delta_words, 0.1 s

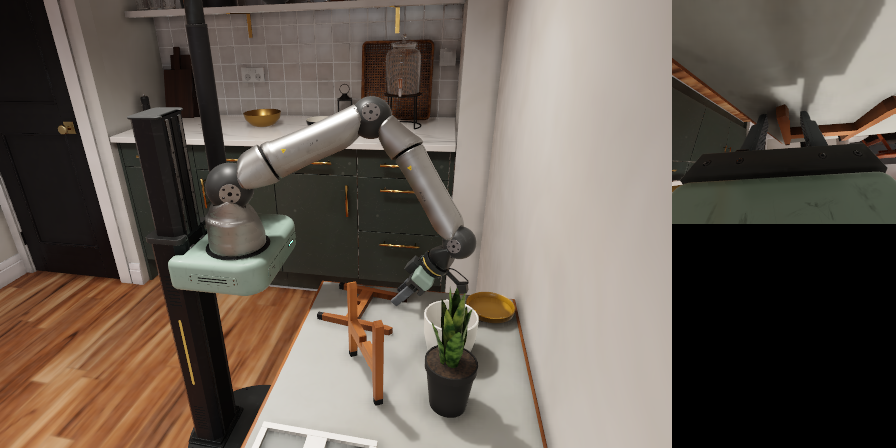R 143 659 981, -57 79 24, -39 0 -92, 46. Base. Camera 677, -1 42 91, 100 4 0

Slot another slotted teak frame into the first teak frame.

R up 1 close 40
